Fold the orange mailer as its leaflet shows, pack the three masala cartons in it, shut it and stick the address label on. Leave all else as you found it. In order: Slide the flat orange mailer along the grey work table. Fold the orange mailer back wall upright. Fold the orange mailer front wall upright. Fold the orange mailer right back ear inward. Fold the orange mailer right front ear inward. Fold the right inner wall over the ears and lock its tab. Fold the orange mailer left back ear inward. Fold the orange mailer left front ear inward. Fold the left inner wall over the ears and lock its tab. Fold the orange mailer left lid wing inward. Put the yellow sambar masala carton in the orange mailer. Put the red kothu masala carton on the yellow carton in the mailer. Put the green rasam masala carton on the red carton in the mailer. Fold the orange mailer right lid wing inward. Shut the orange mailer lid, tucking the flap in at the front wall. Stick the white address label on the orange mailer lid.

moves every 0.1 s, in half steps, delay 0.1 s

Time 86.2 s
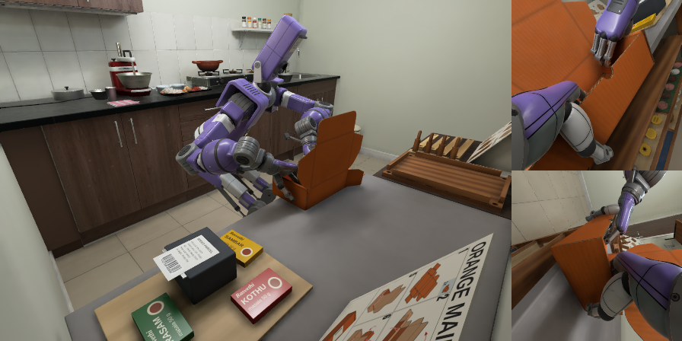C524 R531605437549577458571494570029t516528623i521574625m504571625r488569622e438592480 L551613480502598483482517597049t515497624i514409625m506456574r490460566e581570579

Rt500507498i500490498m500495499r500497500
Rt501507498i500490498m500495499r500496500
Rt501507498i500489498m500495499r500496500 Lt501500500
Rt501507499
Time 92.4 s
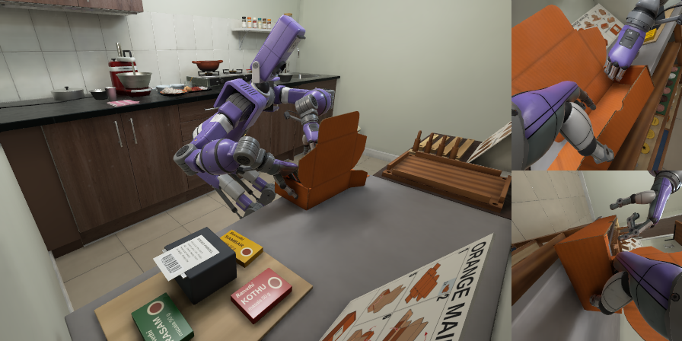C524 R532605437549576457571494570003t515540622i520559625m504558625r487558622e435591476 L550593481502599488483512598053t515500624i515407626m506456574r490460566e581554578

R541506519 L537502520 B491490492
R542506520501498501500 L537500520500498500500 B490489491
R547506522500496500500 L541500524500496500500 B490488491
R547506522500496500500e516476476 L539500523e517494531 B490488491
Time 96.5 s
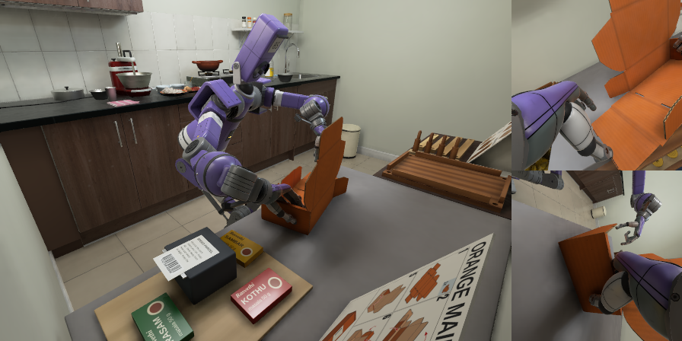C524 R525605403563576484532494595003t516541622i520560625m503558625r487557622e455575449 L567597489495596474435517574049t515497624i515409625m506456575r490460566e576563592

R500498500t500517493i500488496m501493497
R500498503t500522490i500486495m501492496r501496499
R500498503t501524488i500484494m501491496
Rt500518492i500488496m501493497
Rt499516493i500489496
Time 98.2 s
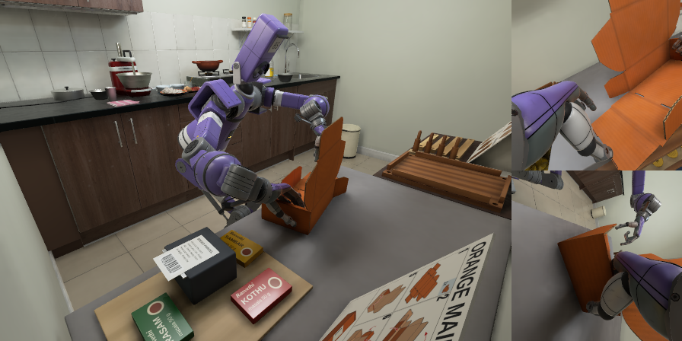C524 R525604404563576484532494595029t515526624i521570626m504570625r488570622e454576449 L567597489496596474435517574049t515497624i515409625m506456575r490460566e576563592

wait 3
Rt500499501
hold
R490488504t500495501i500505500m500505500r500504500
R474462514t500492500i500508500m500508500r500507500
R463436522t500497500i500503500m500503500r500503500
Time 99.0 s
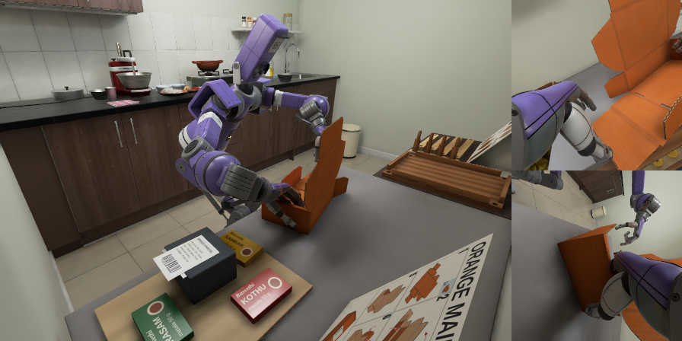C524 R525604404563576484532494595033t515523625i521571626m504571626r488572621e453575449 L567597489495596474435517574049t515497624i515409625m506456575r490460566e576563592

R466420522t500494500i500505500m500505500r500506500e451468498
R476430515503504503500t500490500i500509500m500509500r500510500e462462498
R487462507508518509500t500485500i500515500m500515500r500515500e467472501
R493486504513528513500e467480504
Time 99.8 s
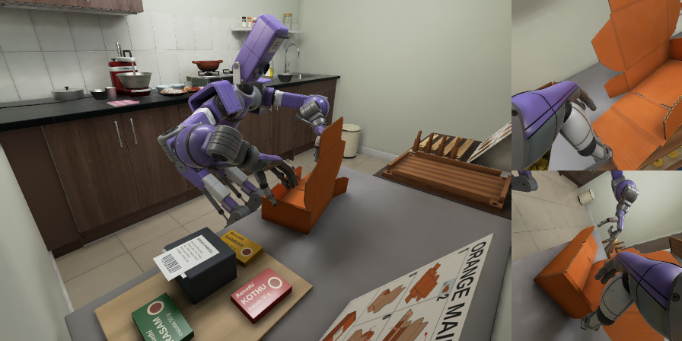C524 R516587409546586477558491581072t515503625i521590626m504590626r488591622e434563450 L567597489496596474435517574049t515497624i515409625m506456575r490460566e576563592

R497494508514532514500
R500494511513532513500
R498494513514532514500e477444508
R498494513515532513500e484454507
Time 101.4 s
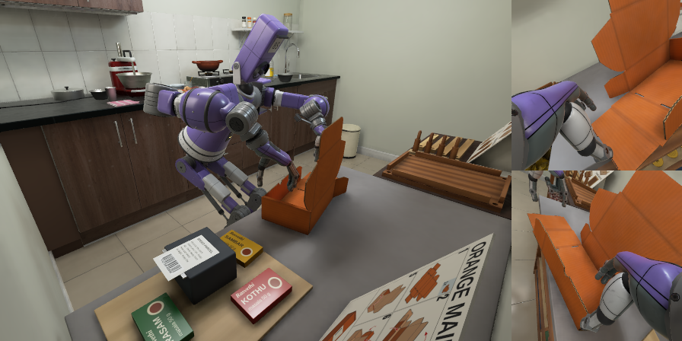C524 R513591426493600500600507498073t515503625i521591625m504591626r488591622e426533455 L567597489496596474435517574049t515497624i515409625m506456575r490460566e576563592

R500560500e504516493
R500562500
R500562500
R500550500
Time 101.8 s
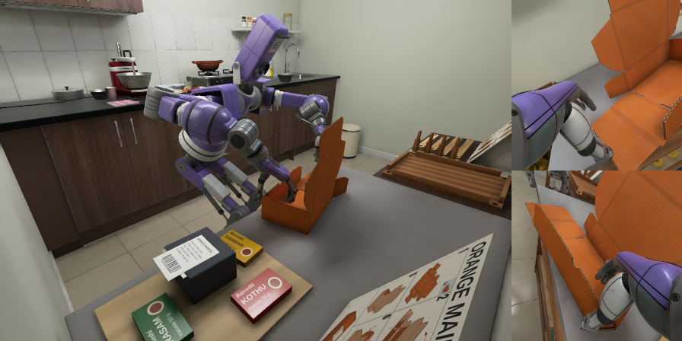C524 R513604426493600501600507497073t515503625i521591625m504591626r488591622e427537454 L567597489496596474435517574049t515497624i515409625m506456575r490460566e576563592

R500524500
R500506500
hold
hold
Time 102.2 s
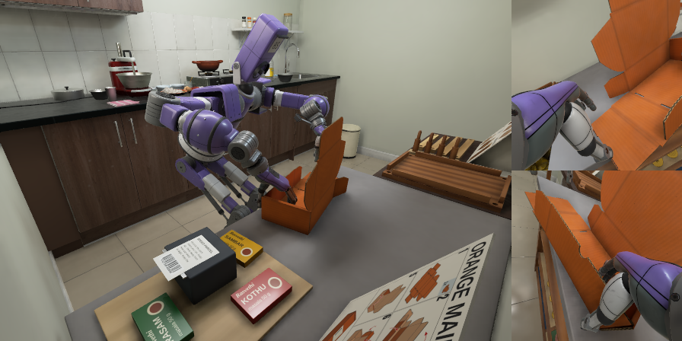C524 R513609426493600501600507497073t515503625i521591625m504591626r488591622e427539453 L567597489496596474435517574049t515497624i515409625m506456575r490460566e576563592

R500506500
R500516500
R499522499
R499522499
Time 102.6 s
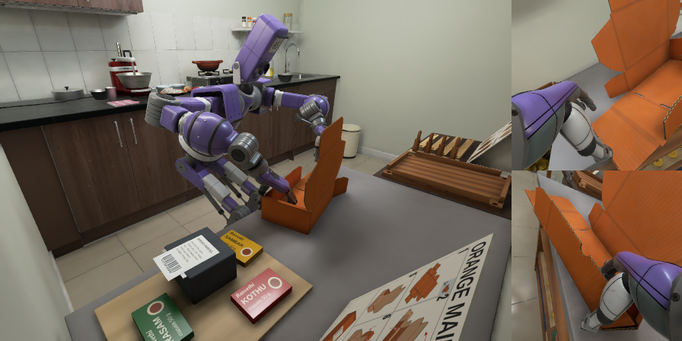C524 R513610426494600500600506497072t515503625i521591625m505589625r488591622e427540453 L567597489496596474435517574049t515497624i515409625m506456575r490460566e576563592

R497522500500500503500
Rm499503501
hold
Ri500502501m498504501
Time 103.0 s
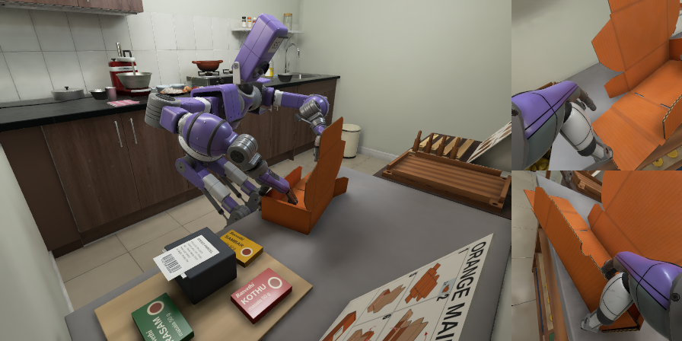C524 R514611426496600500600504497071t515503625i521589625m505588625r488591622e427541453 L567597489496596474435517574049t515497624i515409625m506456575r490460566e576563592

Rm498505502
hold
R496522501i499503500m499506501 L503500500 B500500499
R497522503i499504500 L506500503500498500500 B500499498
R500522506 L506502506 B501499497
R503522506501498507500m499506501 L506502506 B501499496
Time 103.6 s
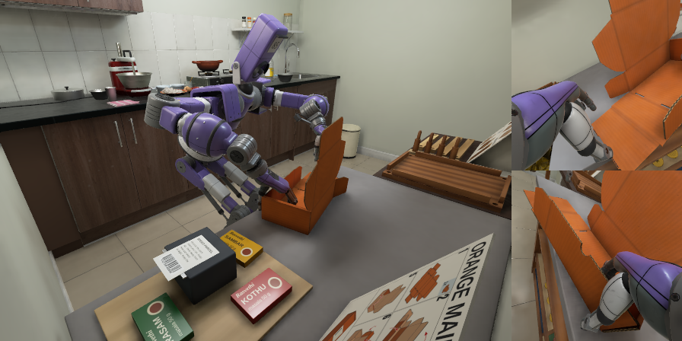C524 R513610426496600500600504497071t515503625i521589626m504589625r488591622e426541453 L567596489496596473435518574049t515497624i515409625m506456575r490460566e577563592

R506522506i499504500m499506501 L507502507501498501500 B501499495
R506522509500498508500m499507501 L507502510 B501498495
R508522511500498508500 L510502513500498500500 B501497494
R511522511501496507500i500506499m500507501 L511502514500496500500 B501497493
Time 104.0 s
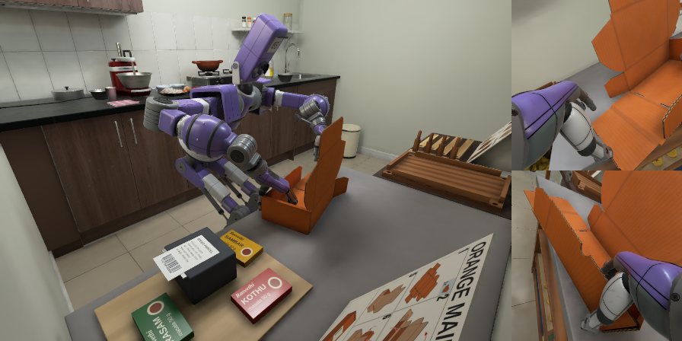C524 R514610426496600500600504497071t515503625i521588626m503590625r488591622e425544451 L567596490496596474435517574049t515497624i515409625m506456575r490460566e577563592

R511522514 L511502517 B502498492
R511522514500498508500 L511502517500496500500 B502497491
R513522516500496508500i499506499m500508501 L515502518 B502497490
R510522516 L513502518501496501500e504494521 B501497490
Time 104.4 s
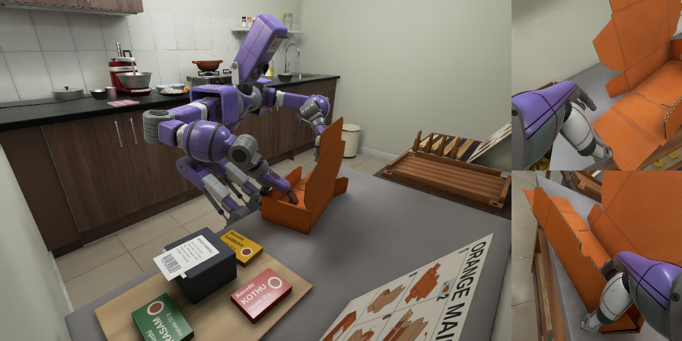C524 R514610426496600499600504497072t515503625i521591625m504589625r488591622e424552450 L567596489496596473435518574049t515497624i515409625m506456575r490460566e578564592

R513522518503496509500m499509501 L513502521501496501500e505492523 B501497490
R515520518503496509500i500501500 L514502523500496500500 B502496490
R517520517501496507500i500498501 L514502523500496500500 B502496490
R518520519501496507500i501496500 L514500523500496500500 B502496489
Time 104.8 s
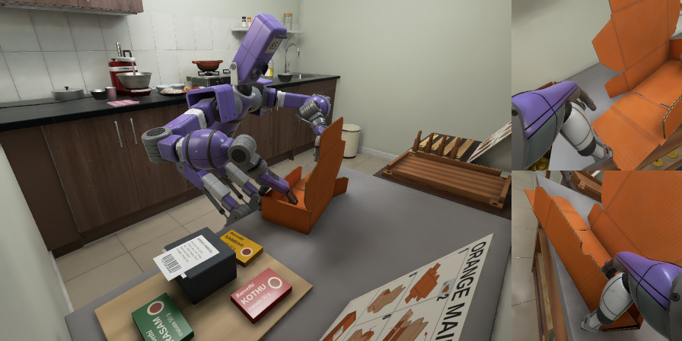C524 R514611426496600499600504497075t515503625i521595625m505591624r488591622e422568449 L567597489495596473435517574049t515497624i515409625m506456575r490460566e580563591

R518520519501496507500i500496500m499507502 L514500523500496500500 B502497489
R518520519503496509500i500495500 L513502521501496501500 B502497489
R517520517503496509500i500495501 L513504521501496501500 B502497490
R517520517501496507500m499506503 L513502521500496500500 B502496490
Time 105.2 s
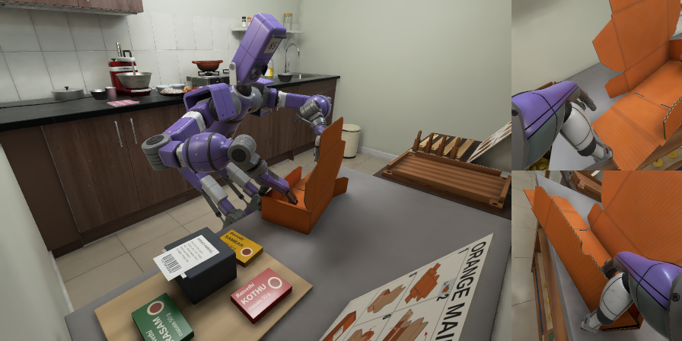C524 R513610426496600499600504497074t515503625i521593625m504592624r488591622e422573448 L567596489495596473435517574049t515497624i515409625m506456575r490460566e581564591

R515520516501496507500i500496501 L514502520500496500500 B502496491
R515522516503496509500 L511502517500496500500 B501497491
R515522513503496509500i500498500m498505502 L511502517 B501498492
R513522513503496509500 L510500516501496499500 B501498492
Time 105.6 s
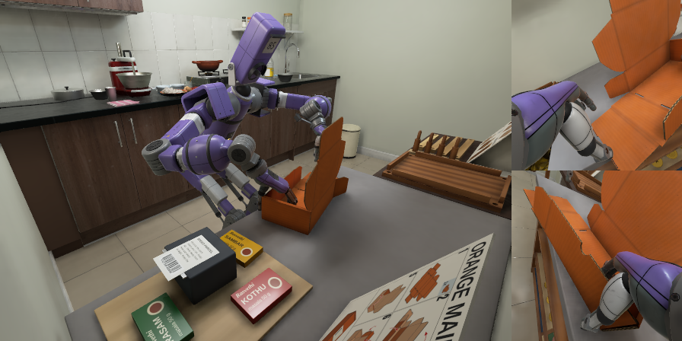C524 R513610426496600499600504497073t515503625i521590626m504592625r488591622e422576447 L567597489495596473435517574049t515497624i515409625m506456575r490460566e582564590

R511522511 L510500513e501490513 B501497493
R508522509501498507500i500501500 L507502510501498501500 B501498494
R507522507501498507500i500502500m499504502 L507502510 B501498495
R506522506503498509500 L507502507500498500500 B501499496
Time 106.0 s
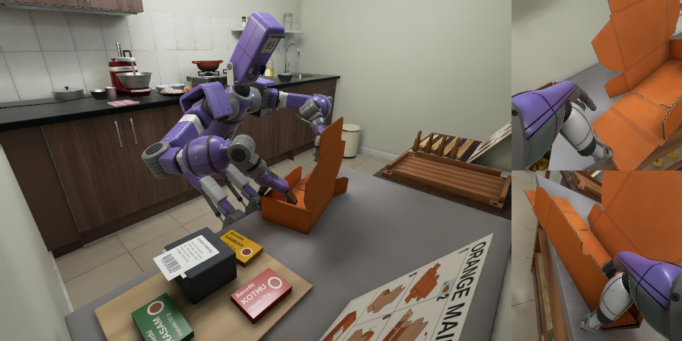C524 R513610426497600499600503497073t515503625i521589626m504593625r488591622e422578446 L566596489495596474435517574049t515497624i515409625m506456575r490460566e582563590

R504522504i500502500 L504502504 B501499497
R500522503m499504502 L503502503
Rm499504502 B500499499
R497524500m499504502
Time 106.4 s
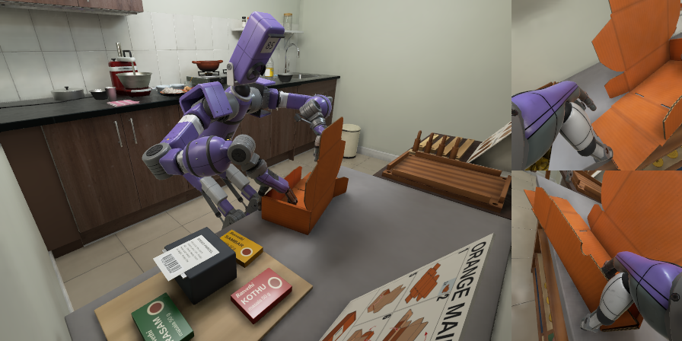C524 R513610426497600499600503497073t515503625i521591626m504592625r488591622e423579446 L567596489496596473435517574049t515497624i515409625m506456575r490460566e583563590

R496528499
R496532499m499503502
R494534500
hold
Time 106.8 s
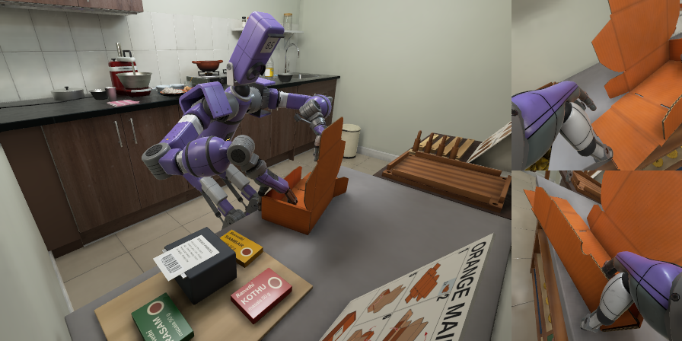C524 R513611426498600499600502497073t515503625i521591626m504591625r488591622e422579446 L567596489496596473435518574049t515497624i515409625m506456575r490460566e582563590

R494534500m499503502
R494536500
hold
hold
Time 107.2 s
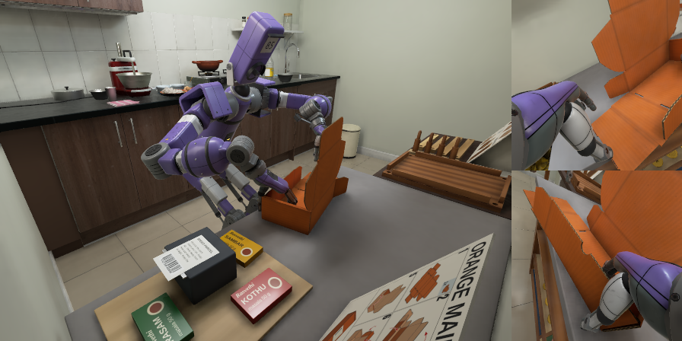C524 R513611426499600499600501497073t515503625i521591625m504591625r488591622e422579446 L567596489496596473435518574049t515497624i515409625m506456575r490460566e582563590

L513516473500502500500
R494538500 L522528451501506501500
Ri501500500 L526534441501506501500
L527530439499506501500
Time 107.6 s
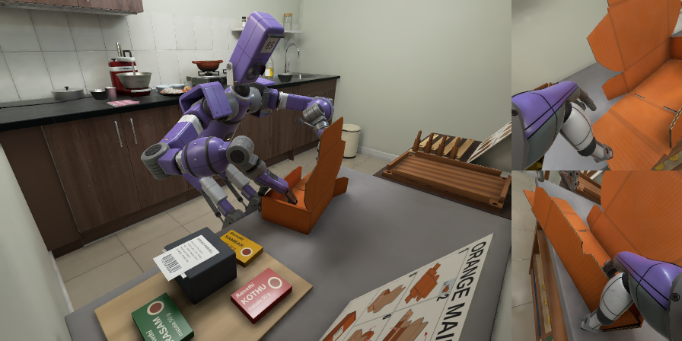C524 R514611426499600499600501497073t515503625i521590625m504591625r488591622e422579446 L569600483494596474437517576049t515497624i515409625m506456575r490460566e582565586

L534524432496506504500
L542516428494504508500e492506458
Rm498503503 L543512424491504511500e489502452
L536510428490504510500
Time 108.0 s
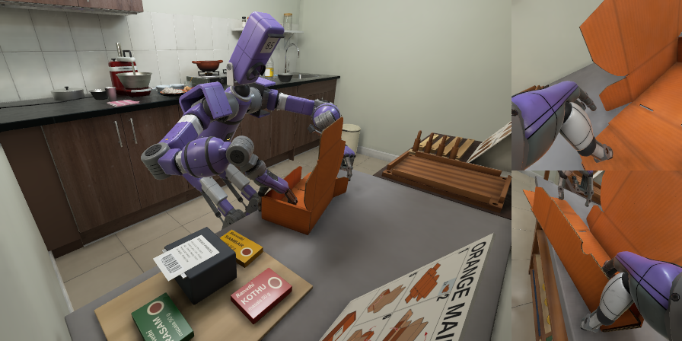C524 R514611426499600499600501497072t515503625i521590625m504591625r488591622e422579446 L577604467488595471440516578049t515497624i515409625m506456575r490460566e580567575

L502508448493504507500
Ri500501500 L463508474499504501500
Rm498504503 L446506505501504496500
Ri501502500 L449504531504502493500
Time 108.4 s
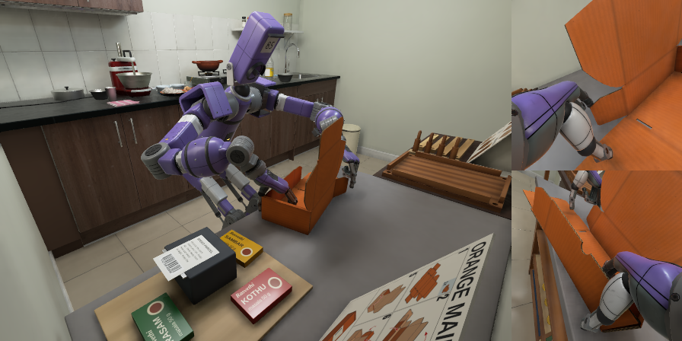C524 R514611426499600499600501497072t515503625i521590625m504591625r488591622e422579446 L572606461485594470442516580049t515497624i515409625m506456575r490460566e578569570

L450504543507502490500e508494523
L445504541509504489500e506490514
Rm498504503 L436502521514506486500e497484483
Ri501502500 L426500499520510480500e488474448
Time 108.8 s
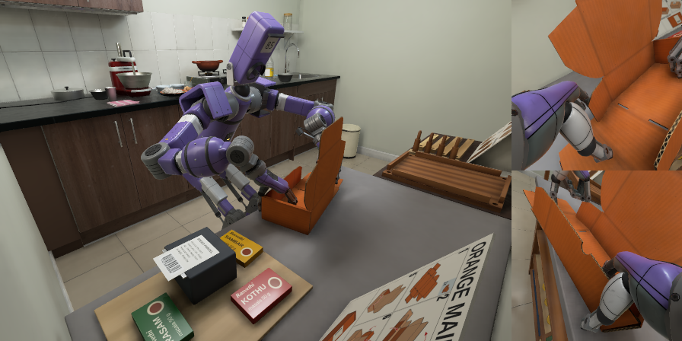C524 R514611426499600499600501497072t515503625i521590625m504591625r488591622e422579446 L560606470493597476445516582049t515497624i515409625m506456575r490460566e579567572

L425498473521514476500
Ri501503500 L434500453517516477500
L452504435507506484500
Rm498504503 L469504426497494491500i500501501
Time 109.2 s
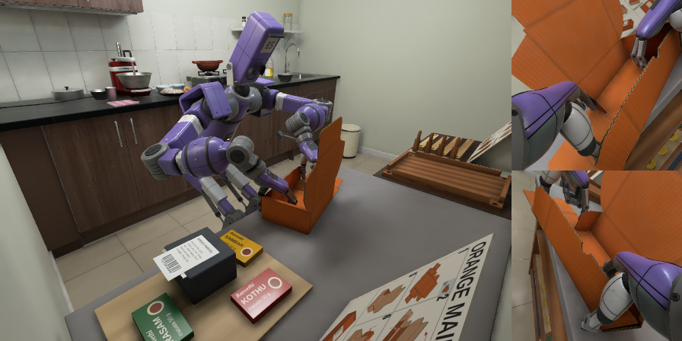C524 R514611426499600499600501497073t515503625i521591625m504591625r488591622e422579446 L547606462507599487454515588049t515497624i515409625m506456575r490460566e572563555

L485506425493480496500e454502430
Rm498505503 L498506429492470494500i501500500
L506506443493466496500
L507506459494470497500
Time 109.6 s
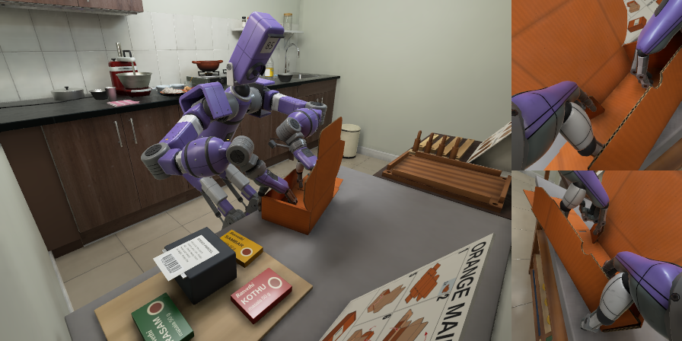C524 R514611426499600499600501497073t515503625i521591625m504591625r488591622e422579446 L545606448513598484439521576048t515497624i515411626m506456575r490460566e562564541

L507504476497482497500i500498500
hold
Li500498500
Ri500502500 L503502497500500500500
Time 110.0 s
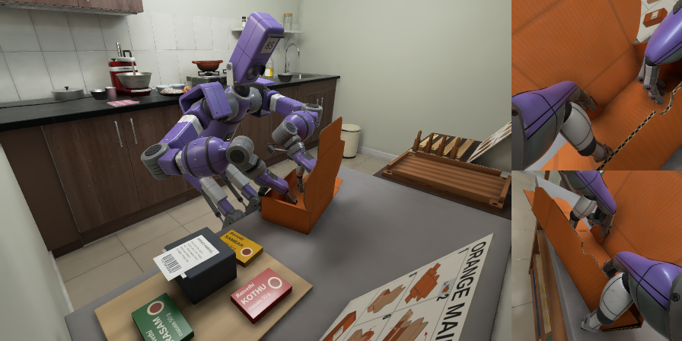C524 R514611426499600499600501497073t515503625i521591625m504591625r488591622e422579446 L546606445515597484433522571049t515497624i515410626m506456575r490460566e558565537

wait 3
L503504497i499498499
hold
L504506496
L504508493
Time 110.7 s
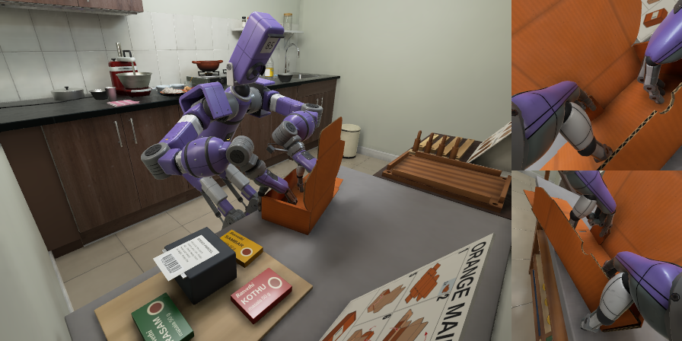C524 R514611426499600499600501497073t515503625i521591625m504591625r488591622e422579446 L546606445515597484433522571049t515497624i515409625m506456575r490460566e559565538

L503506494i500499500
hold
hold
L490468510507500507500
Ri500501499 L480436525514504511500e510444501
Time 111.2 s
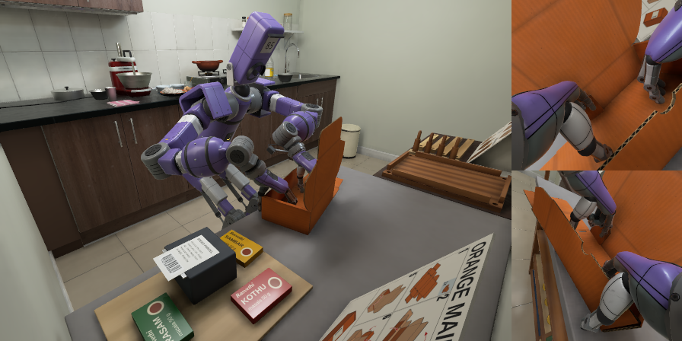C524 R514611426499600499600501497073t515503625i521591626m504591625r488591622e422579446 L546606445515598484433521571049t515497624i515408625m506456575r490460566e559564537

L481438532514508511500i500500501e518432513
L487456535511512509500e522454523
L487462538508514509500i500501500e522472523
R493538499i500499501 L490466538508514506500e524480527
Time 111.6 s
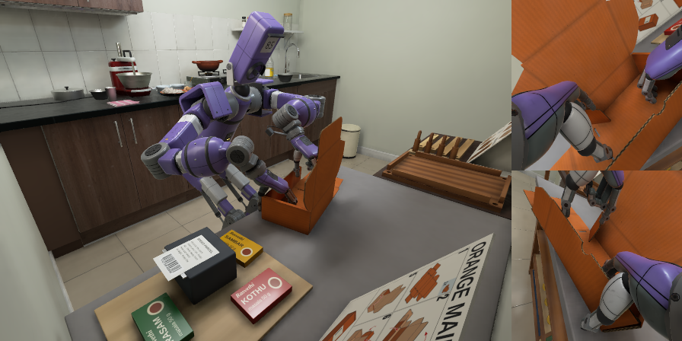C524 R514611426499600499600501497073t515503625i521592625m504591625r488591622e422579446 L541594453507599492437511577050t515497624i515408626m506456575r490460566e563553542

L508480542507516504500e532492538
L529494550503518503500e543500558
L541500553501518501500e548504571
L535502550501520501500
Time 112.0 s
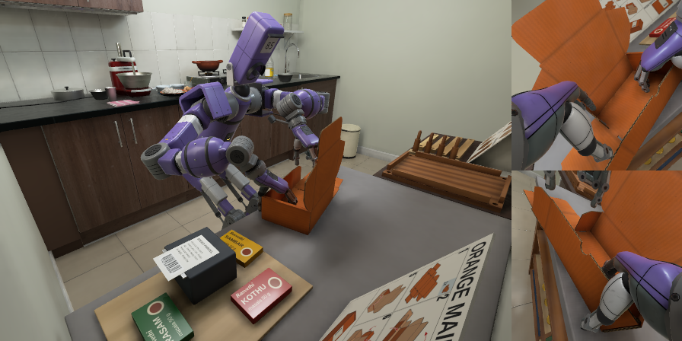C524 R514611426499600499600501497073t515503625i521592625m504591625r488591622e422579446 L543590462504600494445507583049t515497624i515409625m506456575r490460566e569552549

Ri500499500 L494518534499526499500
Rm498506504 L459536518494532497500
L462554501493530499500
Ri500498500 L492564489493522499500
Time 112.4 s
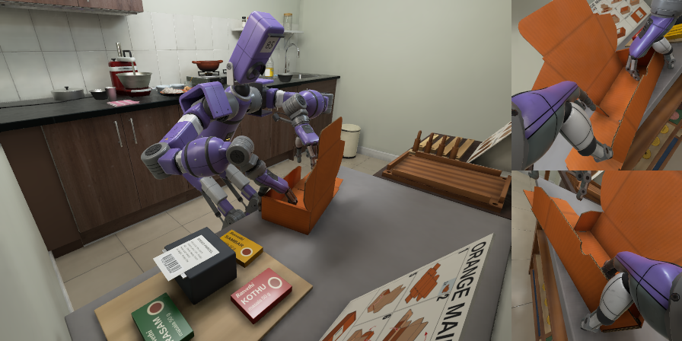C524 R514611426499600499600501497073t515503625i521591625m504591625r488591622e422579446 L541594471504599490465511593049t515497624i515409625m506456575r490460566e575558560

Ri500499500m499506503 L528546472496516499500e504524513
L553524457500512500500e503506506
Ri500501500 L556506440500502500500e492496480
L543504427500490500500e479496456
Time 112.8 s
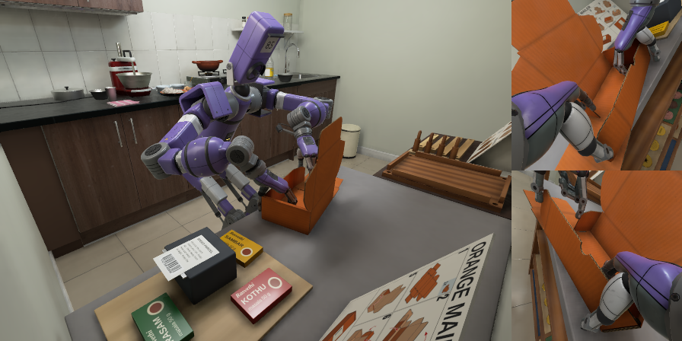C524 R514611426499600498600501497073t515503625i521590625m504591625r488591622e422579446 L547602465504599487475513596050t516498624i515410625m506456575r490460566e575561560

L523504418503478503500e461494429
L506506421506468503500
L492504438504468501500
L485504462504474501500t500498500
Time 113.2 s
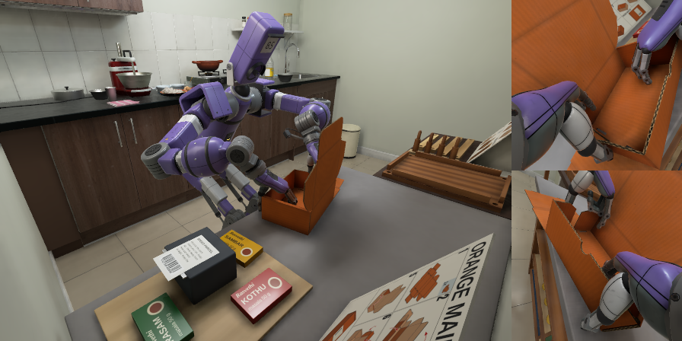C524 R514611426499600498600501497073t515503625i521591625m504591625r488591622e422579446 L551602449504600491459510591051t514499624i515409625m506456575r490460566e566560545

L480504472504476501500t500497501
L478504474504474501500
L468506479506470503500t501498501
L458506488507466504500
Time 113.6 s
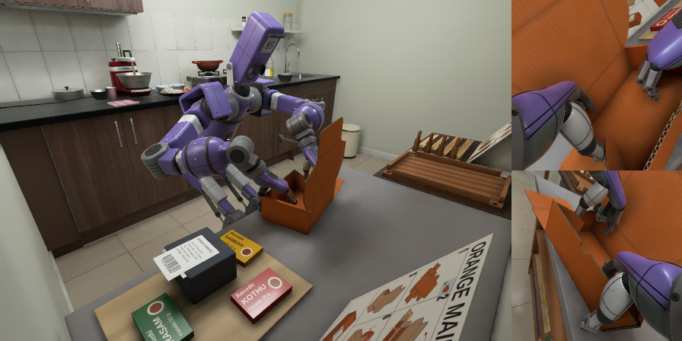C524 R514611426499600498600501497073t515503625i521591625m504591625r488591622e422579446 L546602444503600495442506581048t514496625i515409625m506456575r490460566e557559536

L459506498507470504500t502500500
Rm498505503 L467504504507478504500
L483504503504488504500
Le496492496
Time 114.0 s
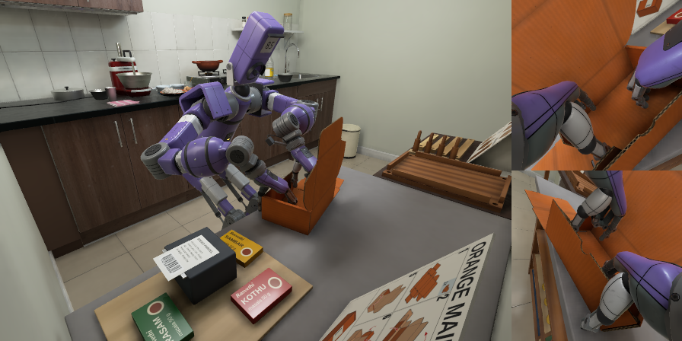C524 R514611426499600498600501497073t515503625i521591625m504591625r488591622e422579446 L539603444501600499429501570047t515495625i515409625m506456575r490460566e552559531

Lt502502499
Lt502503499
hold
Lt501504499
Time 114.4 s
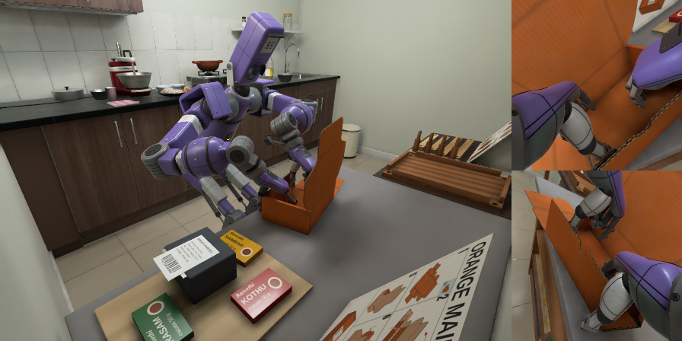C524 R514611426499600498600501497073t515503625i521591625m504591625r488591622e422579446 L538603444500600500427500568047t515495624i515409625m506456575r490460566e551558531

Lt501504500
Lt501505500
hold
hold
L514472492499506496500
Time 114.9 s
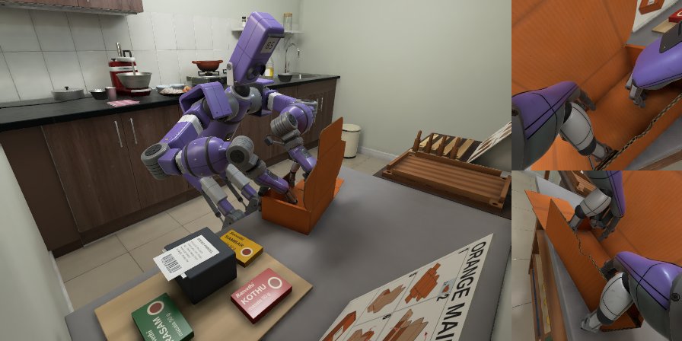C524 R514611426499600498600501497073t515503625i521591625m504591625r488591622e422579446 L538603444500600500427500569049t515497624i515409625m506456575r490460566e551558531

L531440486496512493500e514448511
L551422492493518493500e530438524
L561422499494522494500e537444534
L541454502497516497500t499499500e527470527
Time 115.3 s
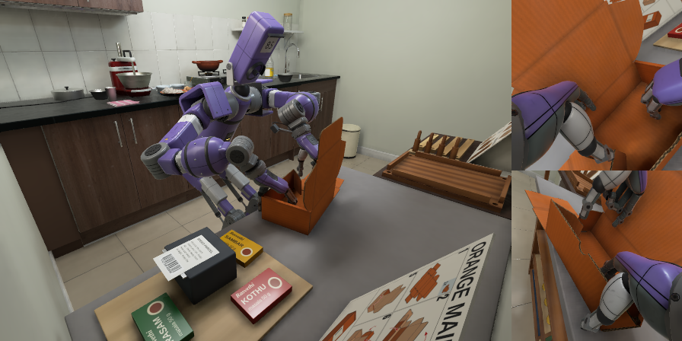C524 R514611426499600498600501497073t515503625i521591625m504591625r488591622e422579446 L547588443505600496436506577052t516500624i515409625m506456575r490460566e556547535

L516484499t499498500e510488510
Rm499505503
hold
Lt500499500
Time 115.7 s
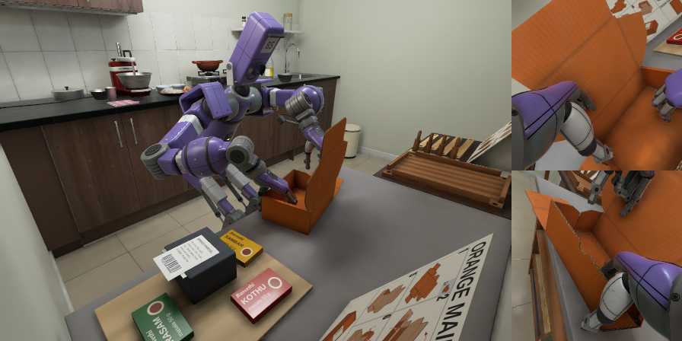C524 R514611426499600498600501497073t515503625i521591625m504591625r488591622e422579446 L549585443505600495439507579050t515498624i515410625m506456575r490460566e558546536

hold
L503506494
R493540499
Rm499505502e511502503 Le499494501
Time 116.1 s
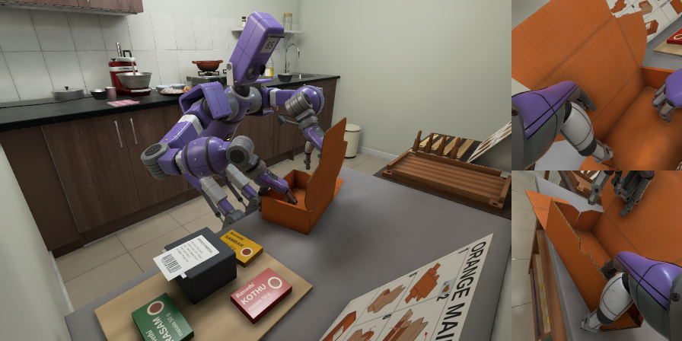C524 R514611426499600498600501497073t515503625i521591625m504591625r488591622e422579446 L549586443505600495439507579049t515497624i515410625m506456575r490460566e558546536

Re510496507 L503506497e497486503
R493542501e511492509 Le496484504
Rm499504503e511490509 Le496484504
Ri500499500e511488509 Le494482503
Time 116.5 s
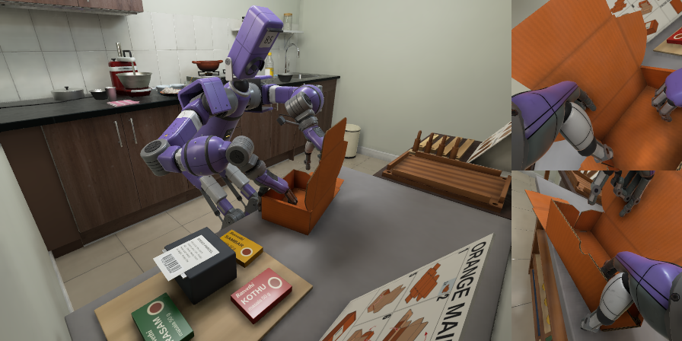C524 R513611426499600499600501497073t515503625i521591625m504592625r488591622e421575448 L549586443505600495439507579049t515497624i515410625m506456575r490460566e557543537

R494540500e511490509 L501504496e494482503
Re513490510 Le494482503
R492540500e513490510 Le494484503
R492538500e513494507 Le494486503
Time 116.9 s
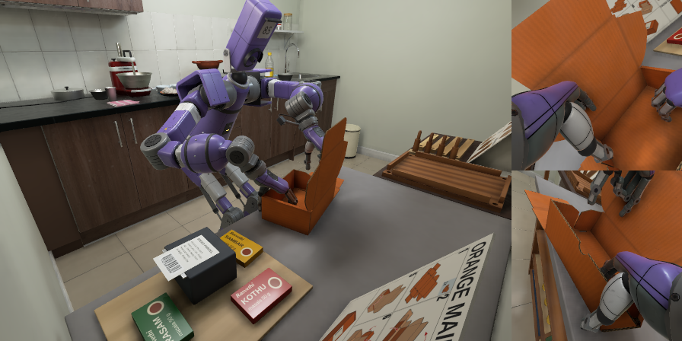C524 R514611426499600499600501497073t515503625i521591625m504591625r488591622e421572449 L549586443505600495439507579049t515497624i515410625m506456575r490460566e555540537

Re513498504 L503502497e497490503
Le499492501
hold
hold
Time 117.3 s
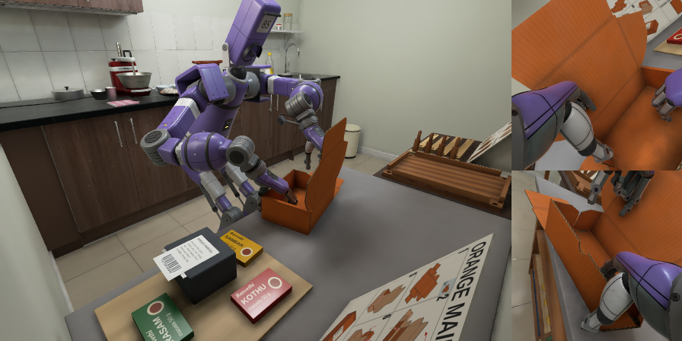C524 R514611426499600499600501497073t515503625i521591625m504591625r488591622e421569450 L549586443505600495439507579049t515497624i515410625m506456575r490460566e555537538

Ri500500501 L499502499500502500500
Rm498505504 L490498515500514492500t500505500i500493500
Rm498505503 L480494534497524483500t500510500i500492500
L478496544496528479500t500513499i500487498
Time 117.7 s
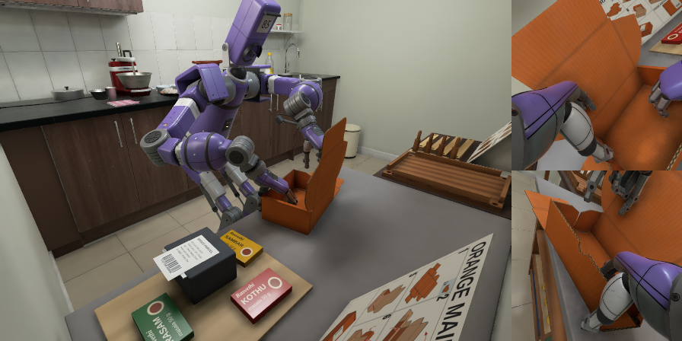C524 R514611426499600499600501497073t515503625i521590626m504591625r488591622e421569450 L547585447511599493447512584057t515502624i515404625m506456575r490460566e558536541

L484500544497530477500t500510499
L494504542500530477500
L501506544500530477500
Ri500500499 L507512544500528477500e531484545
